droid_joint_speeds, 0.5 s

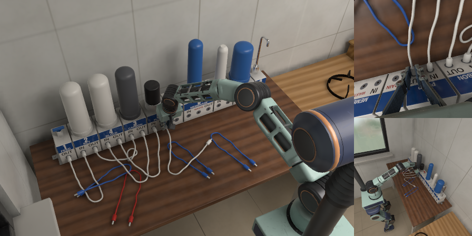R joints -6 66 29 63 -47 45 46, 715 228 55, 31 0 -95, -2 100 -1, 14. Torso joints 407. Base. Camera -316 605 1298, 62 -26 -74, -39 -92 -1

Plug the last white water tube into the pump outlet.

[0.00, -0.01, -0.02, 0.01, -0.01, -0.03, 0.02, 1.00, 0.000, 0.000, 0.000, 0.000]
